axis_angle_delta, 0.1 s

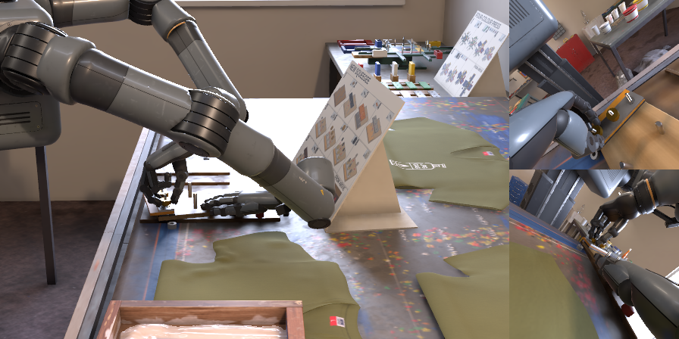R 480 -103 -23, -18 27 -95, -54 78 32, 28, tips 58 103 74, 33 143 96, 6 153 101, -22 144 97. L 343 -25 52, 0 -1 -100, 95 -31 0, 15, tips 17 -31 123, 25 -63 124, 6 -62 125, -13 -40 60. Base. Camera -84 -1615 657, 35 88 -32, 93 -37 0

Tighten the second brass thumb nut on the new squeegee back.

right position: 0.0 0.0 -0.1; rotation: -0.87 -0.45 -0.17 0.3; gripper: 2.7; thumb: 0.1 0.0 0.0; index: 0.0 0.0 0.0; middle: 0.0 -0.2 0.3; ring: 0.0 -0.1 0.0
left position: 0.0 0.0 -0.1; rotation: 0.02 -0.01 -1.00 30.0; gripper: 0.0; thumb: 0.3 -2.7 -1.1; index: -0.1 1.4 -0.5; middle: 0.0 1.4 -0.6; ring: 0.0 -0.1 -0.2
